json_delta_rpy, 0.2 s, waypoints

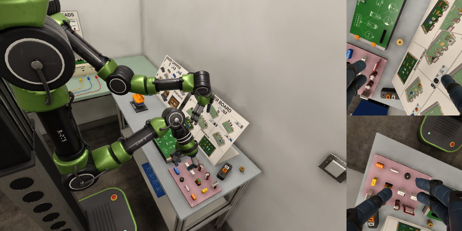R 433 -284 193, 0 0 -100, -47 88 0, 35, tips 0 -27 145, 12 26 147, -12 26 147. L 656 -95 238, -1 0 -100, 94 33 -1, 112, tips 0 65 145, 12 -64 147, -12 -64 146. Base. Camera 130 -641 847, 41 64 -64, 87 -49 7

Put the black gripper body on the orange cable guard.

{"right": {"position": {"x": 0.0, "y": -0.6, "z": -0.2}, "thumb": {"thumb_x": 0.0, "thumb_y": -0.3, "thumb_z": 0.1}, "index": {"index_x": 0.0, "index_y": -0.1, "index_z": 0.1}, "middle": {"middle_x": 0.0, "middle_y": -0.1, "middle_z": 0.1}}, "left": {"position": {"x": -0.1, "y": -0.6, "z": 0.0}, "thumb": {"thumb_x": 0.0, "thumb_y": -0.4, "thumb_z": -0.3}, "index": {"index_x": 0.0, "index_y": 0.8, "index_z": 0.4}, "middle": {"middle_x": 0.0, "middle_y": -0.1, "middle_z": -0.1}}, "base": {"forward": 7.9, "left": -54.9, "turn_left": 0.1}}
